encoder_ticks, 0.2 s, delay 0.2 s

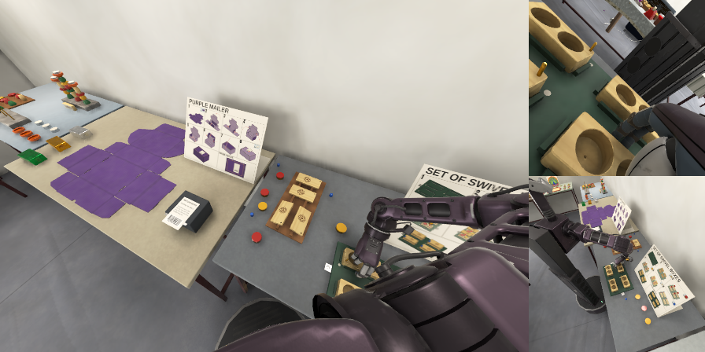R joints 2 90 -54 104 -67 63 41, 172 -378 34, 0 2 -100, -70 71 1, 63, tips 13 2 104, 20 77 106, 5 77 106, -8 34 54, -19 34 49. Torso joints 707. Base. Camera 123 -30 645, 62 -22 -75, -33 -94 0
2067,3075,1439,3226,1284,2764,2511,63,13,2,104,20,77,106,5,77,106,-8,34,54,-19,34,49,707,0,0,2048

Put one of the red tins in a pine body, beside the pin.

2088,3150,1462,3293,1342,2777,2544,54,13,7,104,20,74,106,5,72,106,-8,34,55,-18,33,50,707,0,0,2048
